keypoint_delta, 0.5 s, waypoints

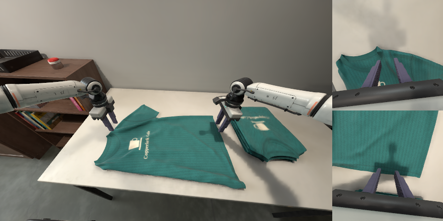R 300 500 383, 0 100 -1, 1 1 100, 44. L -302 503 392, 0 100 0, 9 0 100, 42. Base. Camera 576, 0 70 71, 100 0 0

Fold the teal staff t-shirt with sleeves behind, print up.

R499541528503501503500500503 L504540522498500500498500500 B500500500
